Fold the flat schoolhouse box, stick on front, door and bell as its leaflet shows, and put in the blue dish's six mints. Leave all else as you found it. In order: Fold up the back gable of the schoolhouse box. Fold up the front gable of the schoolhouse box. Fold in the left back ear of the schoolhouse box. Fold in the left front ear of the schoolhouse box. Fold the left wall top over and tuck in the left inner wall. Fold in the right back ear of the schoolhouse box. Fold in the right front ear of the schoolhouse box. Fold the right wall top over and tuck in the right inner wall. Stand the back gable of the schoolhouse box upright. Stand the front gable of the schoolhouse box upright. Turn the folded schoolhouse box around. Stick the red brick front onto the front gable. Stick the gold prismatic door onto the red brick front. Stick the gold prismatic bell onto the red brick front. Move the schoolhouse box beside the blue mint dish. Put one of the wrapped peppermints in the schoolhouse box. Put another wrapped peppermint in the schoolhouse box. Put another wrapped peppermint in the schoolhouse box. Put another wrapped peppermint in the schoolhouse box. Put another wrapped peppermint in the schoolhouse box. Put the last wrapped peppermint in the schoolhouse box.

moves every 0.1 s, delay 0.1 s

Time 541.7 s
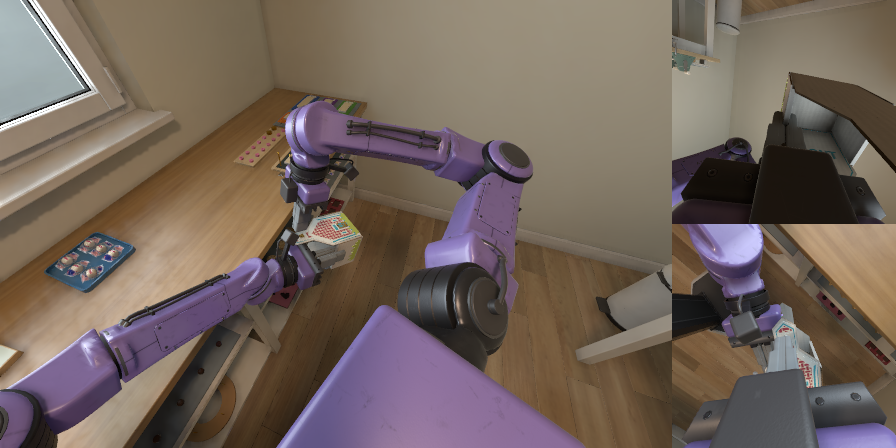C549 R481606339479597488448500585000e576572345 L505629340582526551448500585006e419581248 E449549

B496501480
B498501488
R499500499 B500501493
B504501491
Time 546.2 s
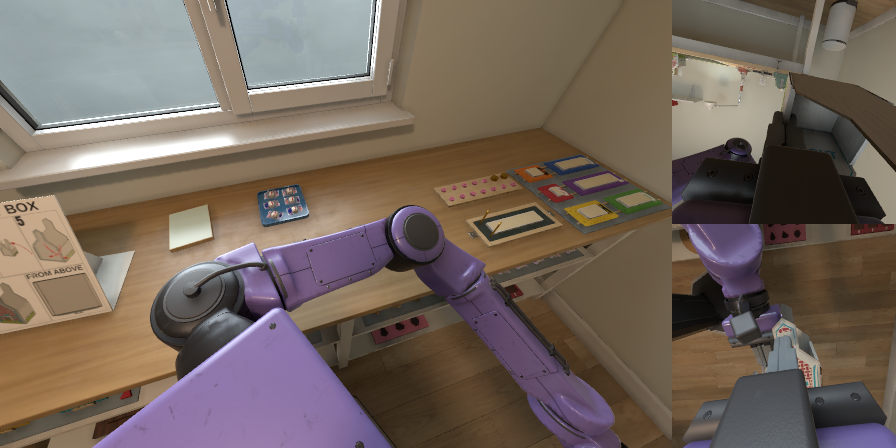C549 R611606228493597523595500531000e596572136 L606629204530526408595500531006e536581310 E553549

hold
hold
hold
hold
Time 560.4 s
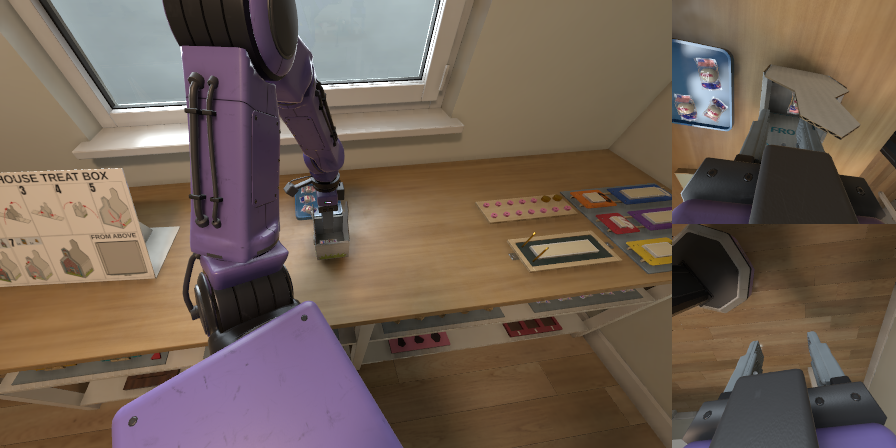C549 R612606218500600500597500523060e595564137 L494633376500600500515500401037e479514324 E558549

L473507574500498500500
L467515574501496501503
L463521572501496501500
L464524566501496501500
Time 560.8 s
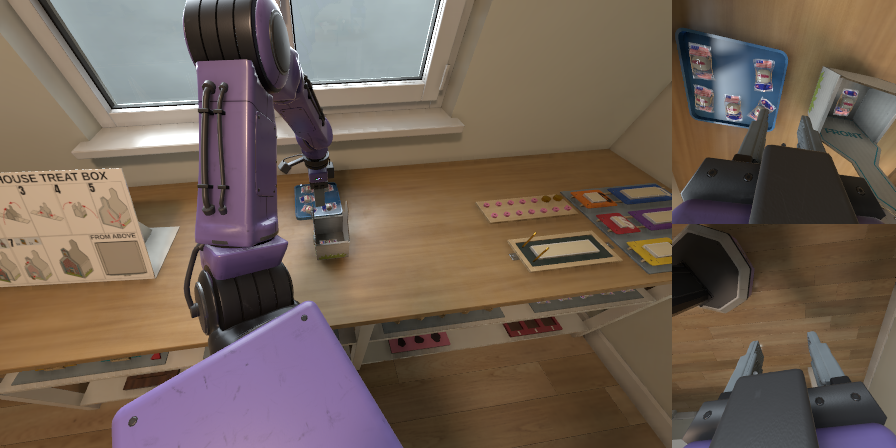C549 R612606218500600500597500523060e595564137 L485636398500600499517499402040e474524337 E558549

L469525555501496500500
L476523542
L485517526
hold
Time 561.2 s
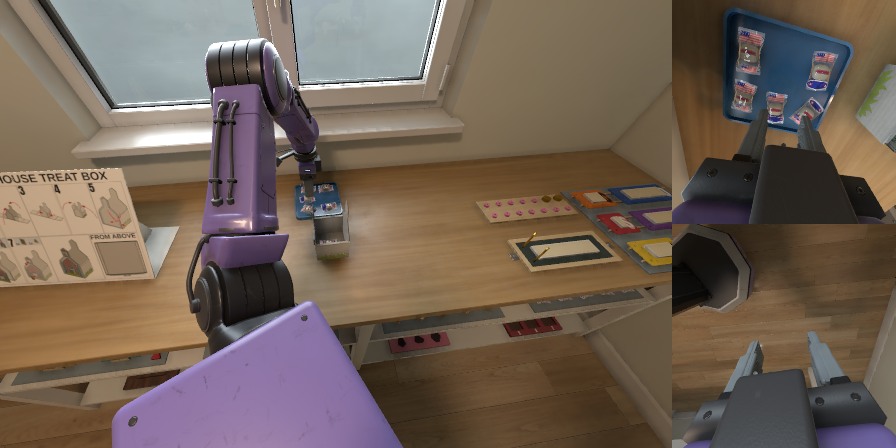C549 R612606218500600500597500523060e595564137 L476643412500600499521499402040e471537347 E558549

hold
hold
hold
hold
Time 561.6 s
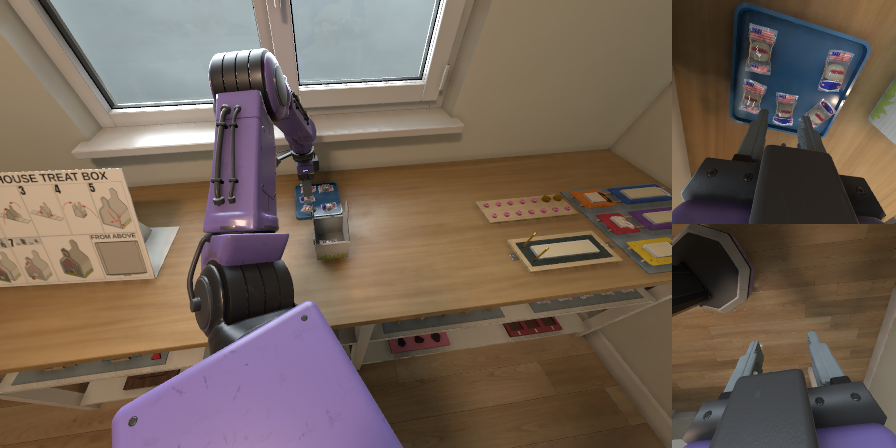C549 R612606218500600500597500523060e595564137 L476644414500600500521500402040e470538348 E558549

L499508500500498500500
L499515500500497500500
L498522500500496500500
L499524501
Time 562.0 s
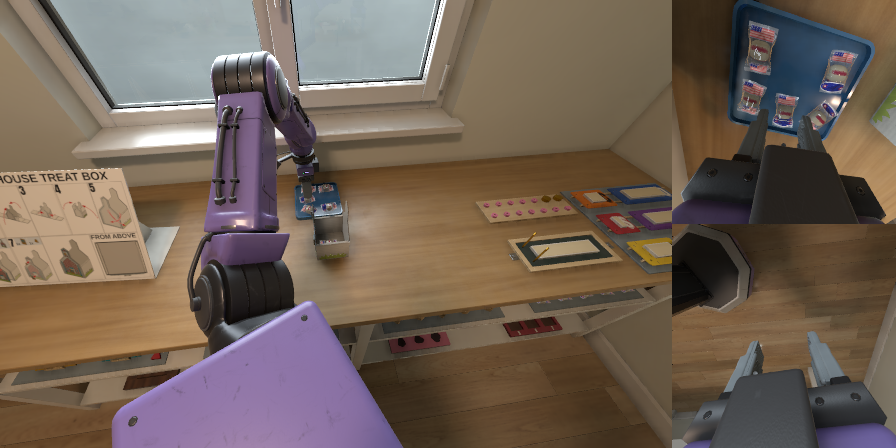C549 R612606218500600500597500523060e595564137 L476648414500600500523500403040e470540349 E558549

L499523501
L500519501
L500513500
hold
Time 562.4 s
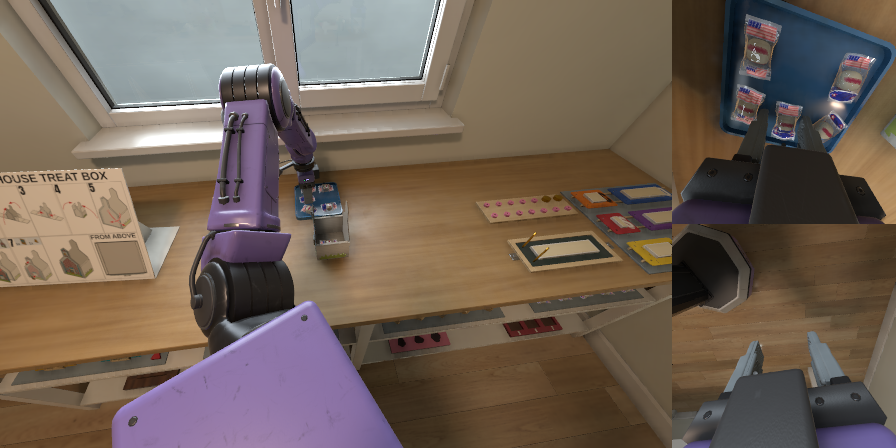C549 R612606218500600500597500523060e595564137 L475654414500600500525500403040e471544351 E558549

hold
hold
L500500500500500500460
hold
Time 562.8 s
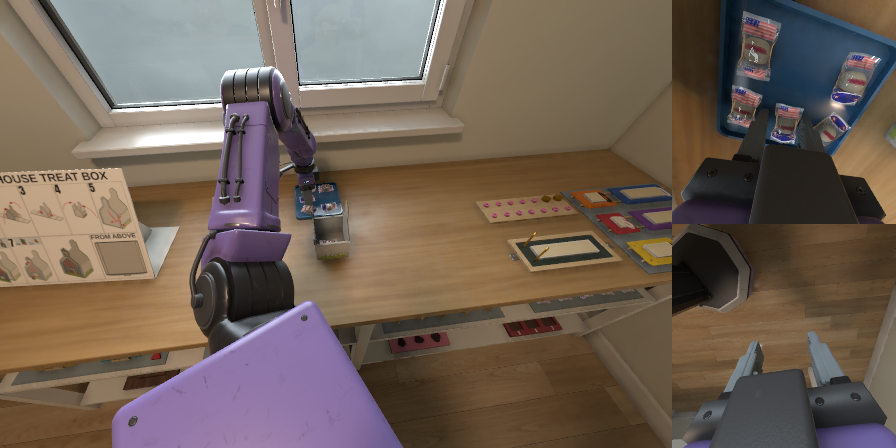C549 R612606218500600500597500523060e595564137 L475655414500600500525500403033e470544352 E558549

hold
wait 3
L500492499
L502483497
L507473490500501500500
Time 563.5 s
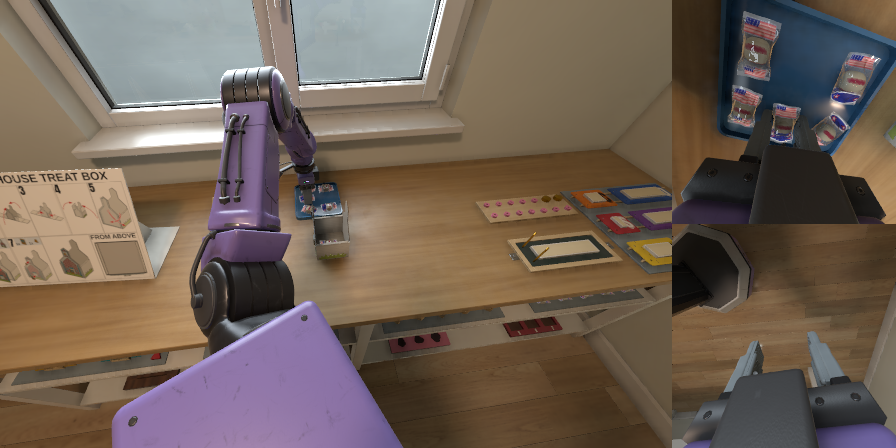C549 R612606218500600500597500523060e595564137 L475653414500600500525500403032e470543351 E558549

L513467480500502500500
L522463466500504500500e514459472
L529462454500505500500e517454465
L534463444499506500500e518452458
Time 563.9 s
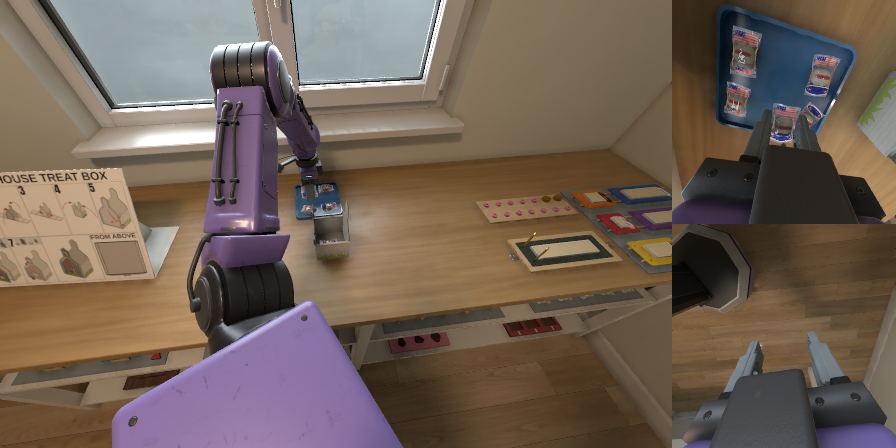C549 R612606218500600499597500523060e595564137 L481643406500600501521501402032e474531343 E558549

L535466438499506500500e516455455
L531472436499505500500e512460455
L525480436499504500500
L518490438
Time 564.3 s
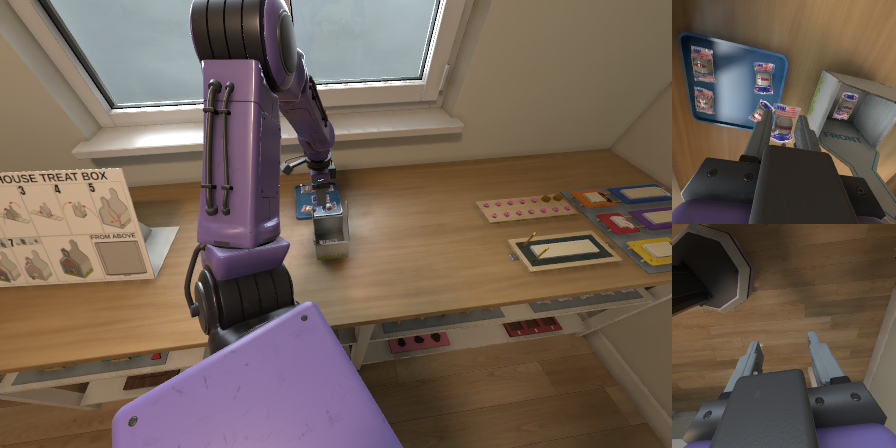C549 R612606218500600499597500523060e595564137 L491633387500600501516501401032e478518330 E558549

L512500442
L508511451
L505521461
L504532476
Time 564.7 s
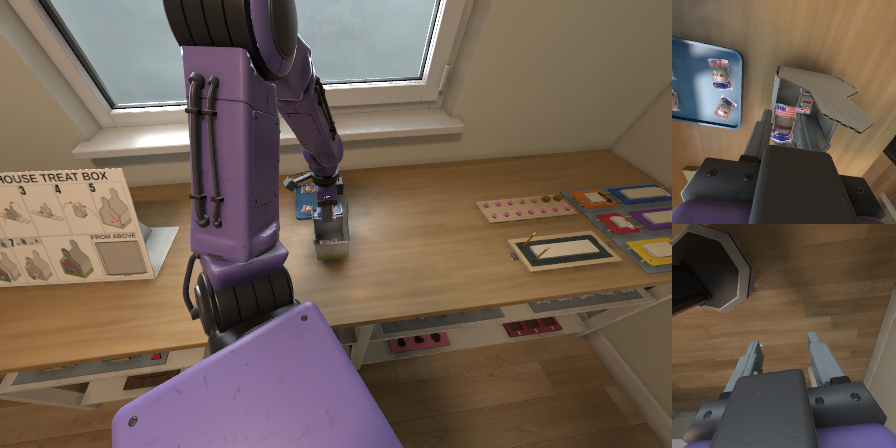C549 R612606218500600500597500523060e595564137 L495635371500600501515500401032e480513322 E558549

L502539487
L500540496
L500535500500500500500
L499524501
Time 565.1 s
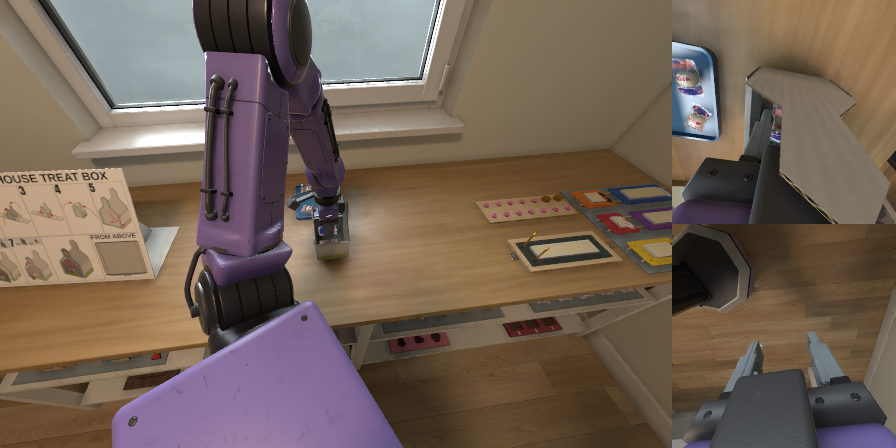C549 R612606218500600500597500523060e595564137 L495647368500600500515500401032e483518329 E558549

L500513500500500500510
L500504500500500500505
hold
hold
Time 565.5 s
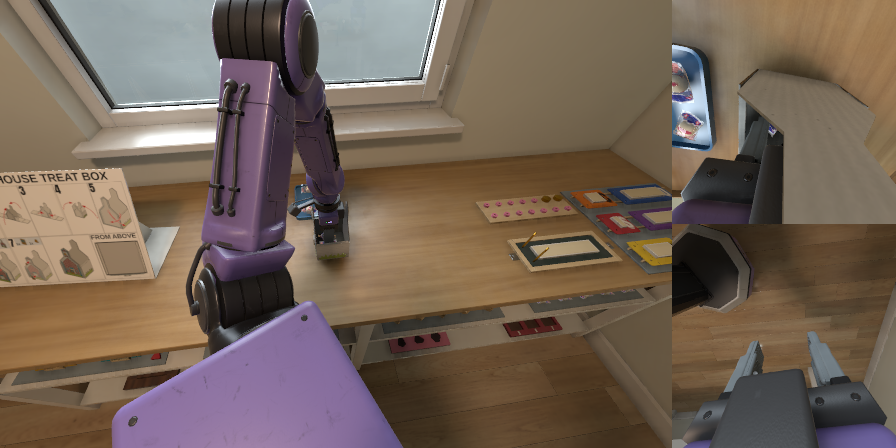C549 R612606218500600500597500523060e595564137 L495650368500600500515500401037e484520332 E558549

hold
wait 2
L500489499
L500476499
L500463502
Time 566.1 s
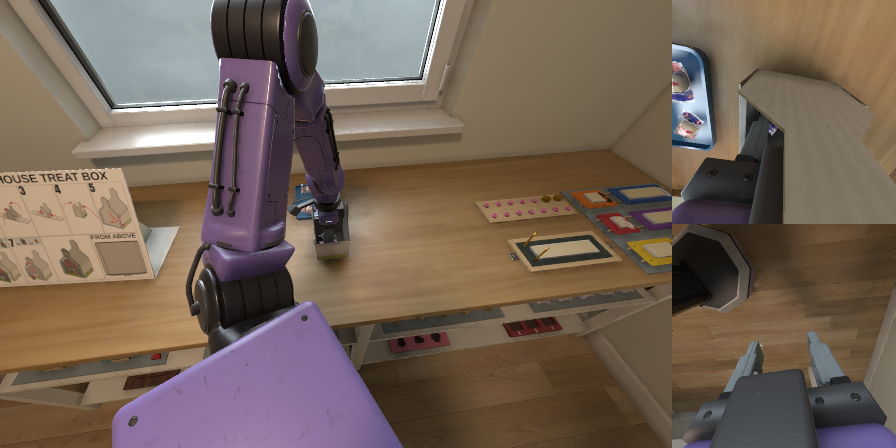C549 R612606218500600500597500523060e595564137 L495647368500600499515499401037e483519329 E558549

L499456508
L497460522
L495469539
L495486555500499500500
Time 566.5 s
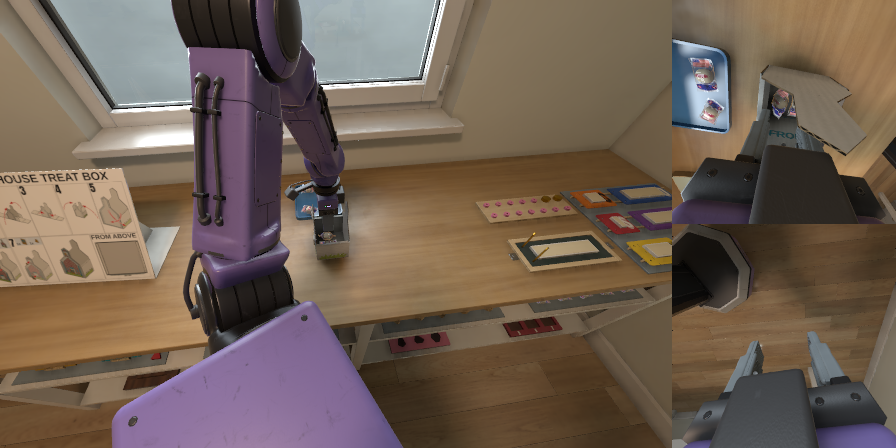C549 R612606218500600500597500523060e595564138 L495635373500600500515500401037e480514324 E558549

L497501567500498500503
L500516569500496500500
L503526566500495500500
L503530554501495500500
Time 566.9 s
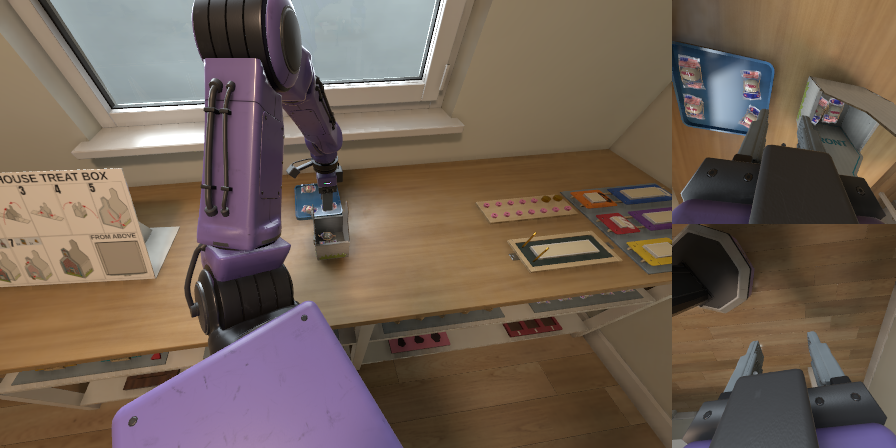C549 R612606218500600500597500523060e595564137 L494637393500600499518499402040e480523335 E558549

L503528541501496500500
L502520525
hold
L501504504
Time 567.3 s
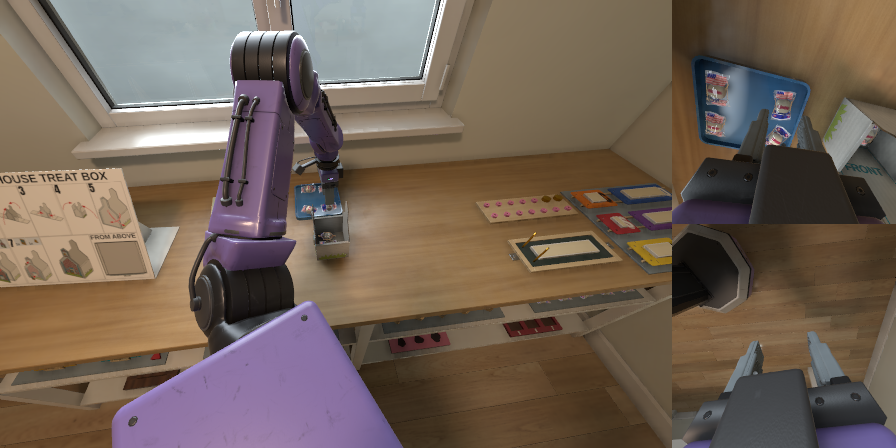C549 R612606218500600500597500523060e595564137 L495644404500600499521499402040e481532344 E558549

hold
hold
hold
L501508500500498500500
L501515500500497500500
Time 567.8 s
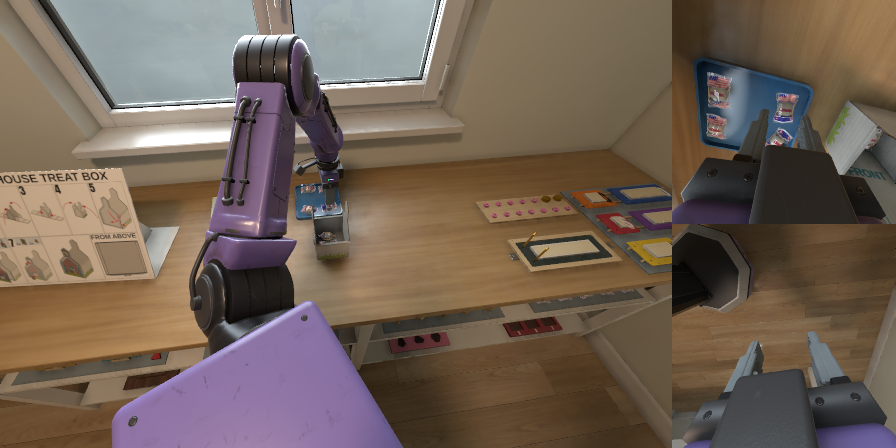C549 R612606218500600500597500523060e595564137 L495644404500600500521500402040e481533344 E558549

L501522500
L501524501500497500500
L500523501
L500519500
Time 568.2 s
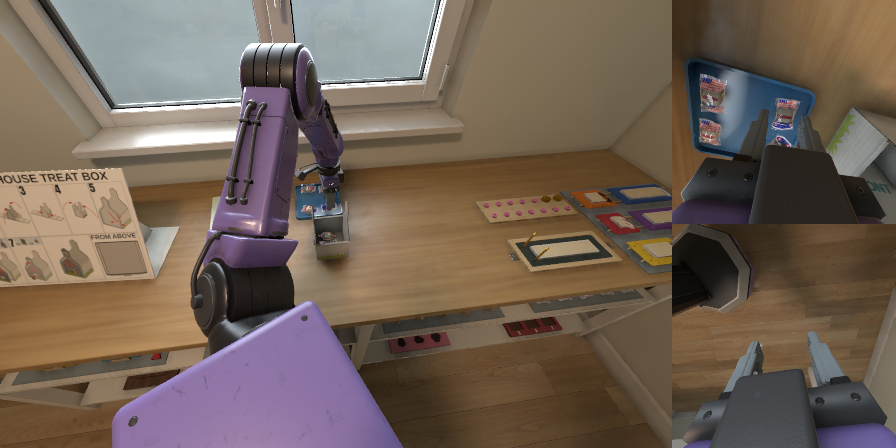C549 R612606218500600500597500523060e595564137 L495651404500600499524499403040e482537347 E558549

L500513500
hold
hold
hold
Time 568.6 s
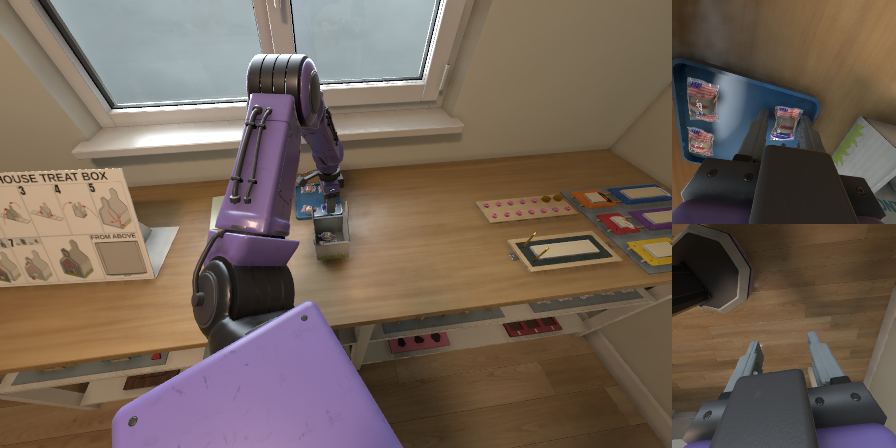C549 R612606218500600500597500523060e595564137 L495655404500600500525500403040e483539348 E558549

hold
L500500500500500500460
hold
hold
hold
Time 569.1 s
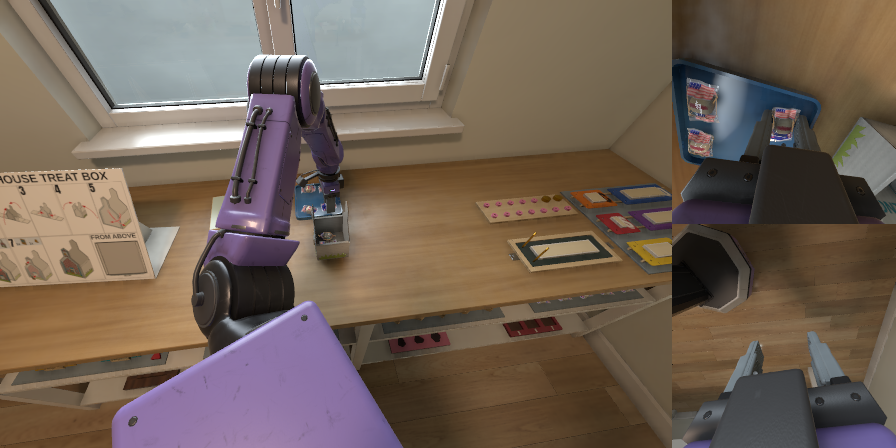C549 R612606218500600500597500523060e595564137 L495655404500600500525500403031e483539348 E558549

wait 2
L500492499
L499482497500501500500
L498470491500502500500
L495460481500503500500
L493454468500505500500e494457465
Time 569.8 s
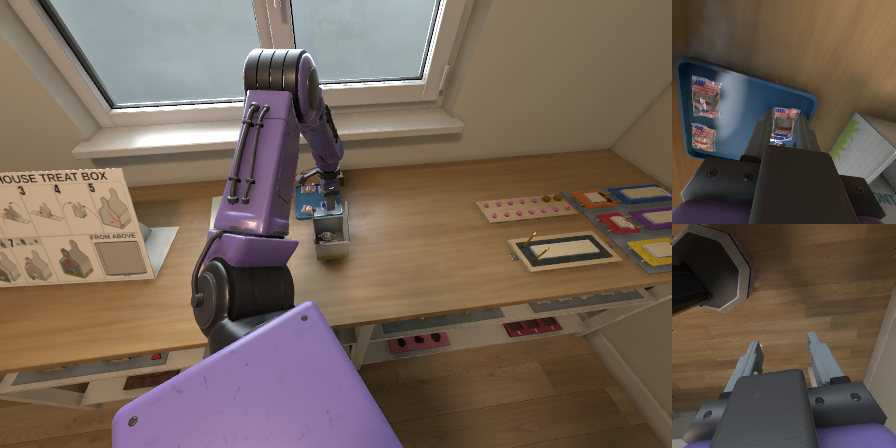C549 R612606218500600499597500523060e595564137 L495650403500600500524500403031e481533344 E558549

L492452455500507500500e493453456
L494459446500507501500e494455452
L497468440499506501500e494460453
L501481439499504501500e497468458
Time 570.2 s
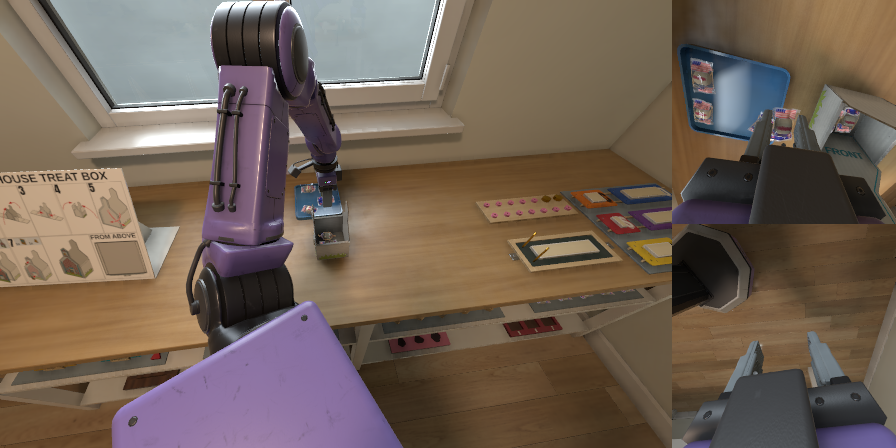C549 R612606218500600499597500523060e595564137 L493635390500600501517501402031e479519330 E558549

L504492440e501476463
L506505446
L506515453
L505526464
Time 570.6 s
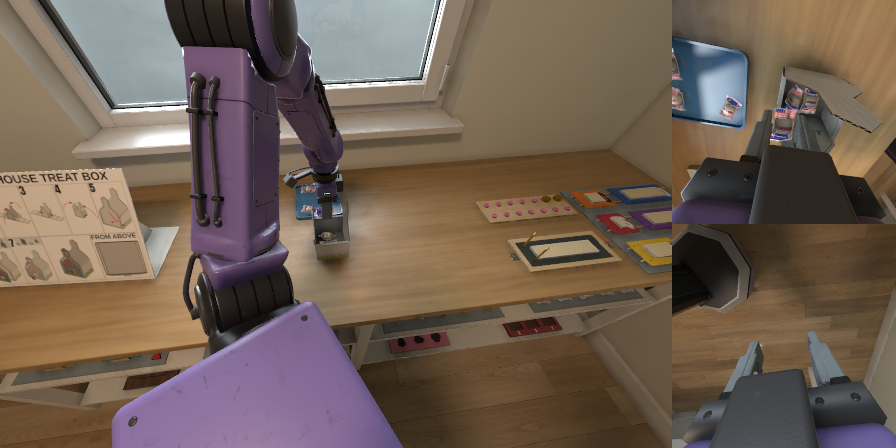C549 R612606218500600499597500523060e595564137 L494633372500600501515501401031e480513321 E558549

L503534476
L502537486
L501534493
L500523496
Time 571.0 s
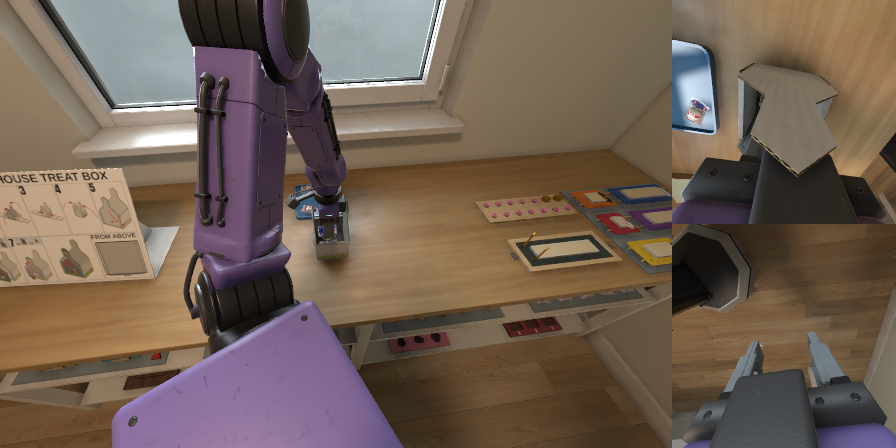C549 R612606218500600500597500523060e595564137 L496643364500600500515500401031e483516325 E558549

L500512498500500500510
L500504499500500500506
hold
hold
